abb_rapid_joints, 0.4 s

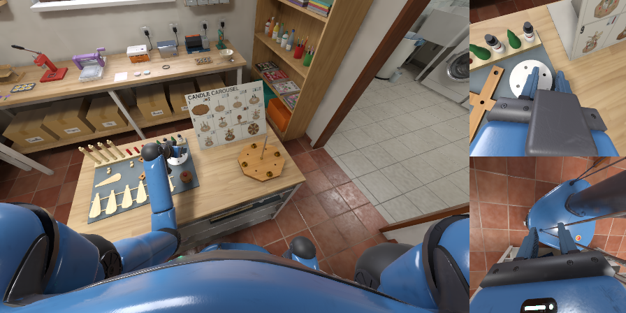R joints 1 -46 132 0 -106 -40, 83 -216 697, -34 1 -94, -58 79 22, 40. L joints 16 8 114 17 -84 -22, 589 293 861, 65 -11 -75, -17 -99 0, 36. Torso joints 582. Base. Camera 103 2 1498, 58 2 -82, 3 -100 0
T_ROB_R: MoveAbsJ [1.5,-46.0,131.7,-0.1,-105.6,-39.6], vmax, fine, tool0;
T_ROB_R: g_MoveTo 39.9;
T_ROB_L: MoveAbsJ [15.7,8.4,113.6,16.5,-84.0,-21.7], vmax, fine, tool0;
T_ROB_L: g_MoveTo 35.8;
Set_torso [582.2];
Set_base [0.0,0.0,0.0];

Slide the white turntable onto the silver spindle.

T_ROB_L: MoveAbsJ [19.5,9.6,111.4,17.2,-83.4,-22.9], vmax, fine, tool0;
Set_base [-0.1,0.1,0.0];
